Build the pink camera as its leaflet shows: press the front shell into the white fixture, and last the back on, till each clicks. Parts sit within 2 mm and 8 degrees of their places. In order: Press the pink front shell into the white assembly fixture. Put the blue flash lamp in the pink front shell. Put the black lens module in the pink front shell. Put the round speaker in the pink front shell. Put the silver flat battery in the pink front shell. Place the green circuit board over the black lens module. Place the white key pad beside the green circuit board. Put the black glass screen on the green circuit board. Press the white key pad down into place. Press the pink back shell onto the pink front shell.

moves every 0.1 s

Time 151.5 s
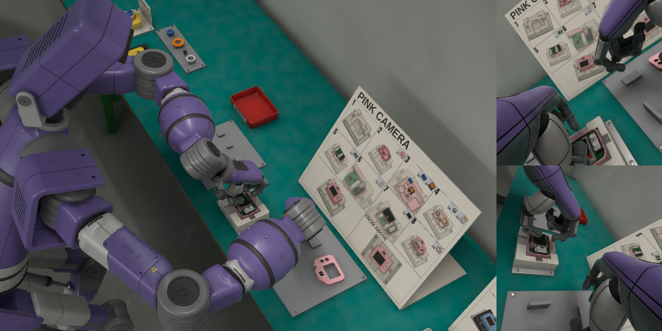C549 R523838487500600501509499600027t516518606i516577608m506543574r490540566e468789415 L498840513500600500414500450009t518470606i518435608m506457574r490460566e443792569

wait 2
Ri500500501
Rt501497506i499504507
Rt502489514i498514515
Rt501479517i499524515
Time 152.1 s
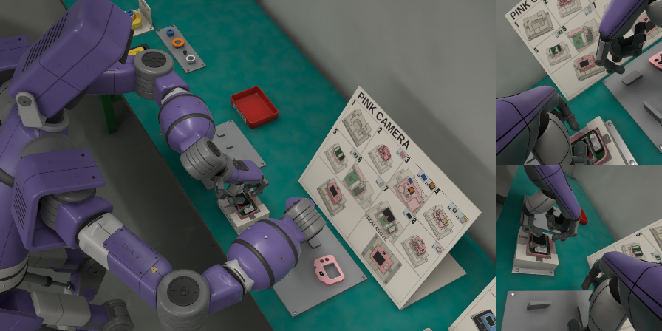C549 R523838487500600501509499600034t517514613i515583616m506543574r490540566e468789415 L498840513500600500414500450009t518470606i518435608m506457574r490460566e443792569

Rt498475511i500522508
Rt499481503
Rt498491499i501504499
Rt499496499
